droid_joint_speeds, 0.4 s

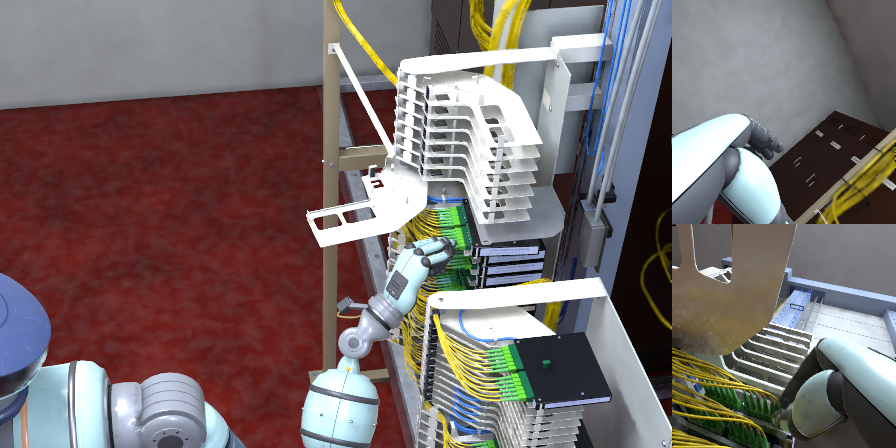R joints -7 28 49 122 -51 -31 60, 351 -704 1059, 44 -90 -6, 3 -5 100, 0, tips 15 42 124, 17 56 125, 6 44 71, -10 40 63. L joints 41 35 -10 131 -127 49 -83, 513 113 1167, 21 -98 5, -96 -22 -20, 96, tips 15 12 123, 21 -106 124, 4 -106 125, -13 -107 122. Torso joints 274. Camera -992 -296 2306, 75 -12 -65, -15 -99 1

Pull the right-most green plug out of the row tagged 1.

[0.24, -0.38, -0.20, -0.05, -1.56, 0.08, 0.84, 1.00, -0.003, -0.018, 0.009, -0.005, 0.016, 0.010, 0.000, 0.000, -0.007, 0.000, 0.001, -0.007, 0.00, 0.00, 0.00, 0.01, -0.01, 0.01, 0.01, 0.00, 0.000, 0.000, 0.000, 0.000, 0.000, 0.000, 0.000, 0.000, 0.000, 0.000, 0.000, 0.000, 0.000]
